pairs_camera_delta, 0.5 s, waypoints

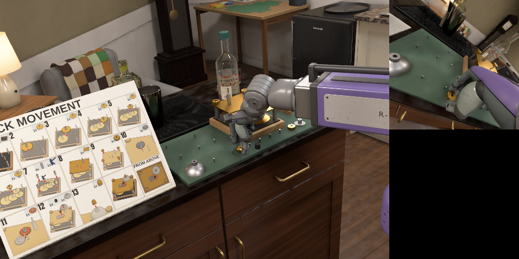R 130 50 1123, 12 89 45, -34 -38 86, 18, tips 15 28 122, 24 61 122, 6 60 123, -8 29 69, -16 30 60. Base. Camera 599, -12 -89 -45

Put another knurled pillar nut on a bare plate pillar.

position x=-1 y=-49 z=-7 rotation rx=-2.3 ry=-16.9 rz=-8.3 grip=-15 thumb thumb_x=+0 thumb_y=+11 thumb_z=-3 index index_x=-1 index_y=-5 index_z=-1 middle middle_x=+0 middle_y=-6 middle_z=-2 ring ring_x=+0 ring_y=+0 ring_z=-5 little little_x=+0 little_y=+1 little_z=-2
